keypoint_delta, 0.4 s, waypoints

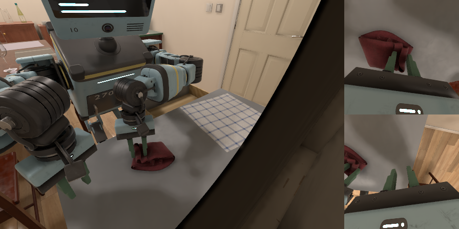R -202 337 193, -1 100 -1, -47 -1 -88, 28. L -101 408 350, 4 98 -17, -97 0 -25, 28. Base. Camera 1253, 1 58 81, 100 -2 0

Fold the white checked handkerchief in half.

R510502505498499501504499497 L526455504491501510494500489 B500500500
